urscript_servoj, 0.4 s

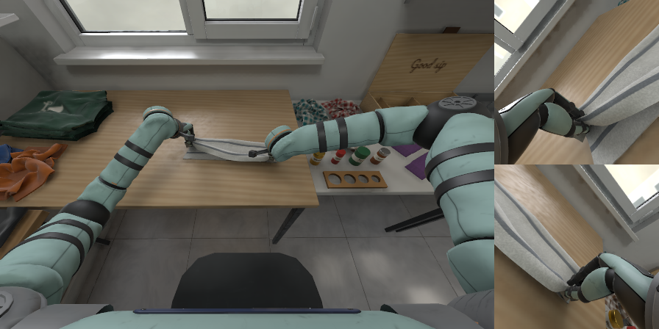R joints 87 45 -94 109 66 -86 129, 509 -89 898, 3 -1 -100, 99 -11 3, 1, tips 12 30 106, 18 43 106, 3 43 106. L joints 40 36 -22 95 58 -93 56, 577 222 895, 0 0 -100, -100 9 0, 0, tips 13 -29 106, 22 -40 105, 7 -42 106. Torso joints 264. Base. Head 0 49. Camera 124 1 1380, 58 0 -82, 0 -100 0
servoj([1.5222, 0.7814, -1.6482, 1.8985, 1.1490, -1.5027, 2.2543]) # right
rq_move(252) # right
set_thumb([0.012, 0.030, 0.106]) # right
set_index([0.018, 0.043, 0.106]) # right
set_middle([0.003, 0.043, 0.106]) # right
servoj([0.6951, 0.6239, -0.3856, 1.6587, 1.0077, -1.6210, 0.9745]) # left
rq_move(254) # left
set_thumb([0.013, -0.029, 0.106]) # left
set_index([0.022, -0.040, 0.105]) # left
set_middle([0.007, -0.042, 0.106]) # left
set_torso([0.264])
set_base([0.000, 0.000, 0.0000])
set_head([-0.0009, 0.8513])

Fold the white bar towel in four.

servoj([1.5690, 0.7850, -1.6270, 1.7547, 1.2173, -1.3745, 2.0567]) # right
rq_move(255) # right
set_thumb([0.015, 0.054, 0.096]) # right
set_index([0.016, 0.027, 0.099]) # right
set_middle([0.004, 0.036, 0.102]) # right
servoj([0.7784, 0.6067, -0.3844, 1.5524, 1.0257, -1.6092, 0.9323]) # left
rq_move(255) # left
set_thumb([0.015, -0.056, 0.095]) # left
set_index([0.016, -0.029, 0.100]) # left
set_middle([0.005, -0.032, 0.101]) # left
set_torso([0.265])
set_head([-0.0030, 0.8506])
